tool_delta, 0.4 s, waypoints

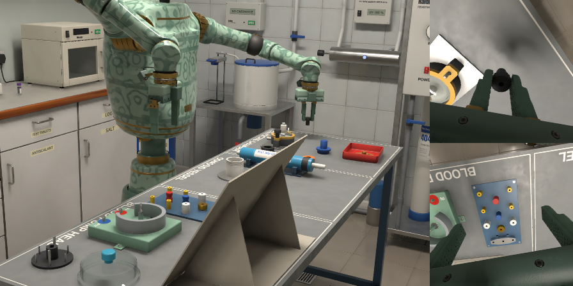R -131 377 1586, 0 100 0, 40 0 92, 110. L 400 509 2339, 0 100 0, 99 0 11, 25. Base. Camera 601, 1 26 97, 100 -3 0

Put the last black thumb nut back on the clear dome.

L471422492501501454487 B500500500
